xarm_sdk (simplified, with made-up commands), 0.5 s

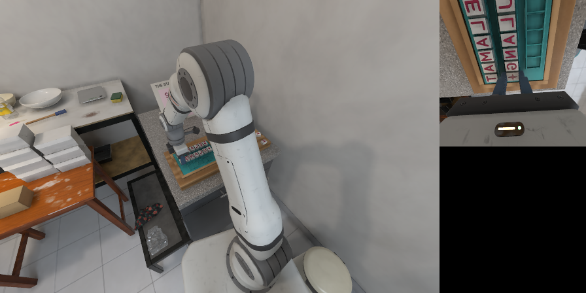R 501 155 63, 0 0 -100, -97 -25 0, 25. Base. Head -17 46. Camera 0 126 637, 66 -20 -72, -29 -96 0
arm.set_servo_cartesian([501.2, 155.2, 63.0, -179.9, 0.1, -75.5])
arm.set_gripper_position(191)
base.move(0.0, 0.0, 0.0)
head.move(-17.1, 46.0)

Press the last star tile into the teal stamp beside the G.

arm.set_servo_cartesian([501.3, 155.2, 61.8, -180.0, 0.0, -75.5])
arm.set_gripper_position(307)
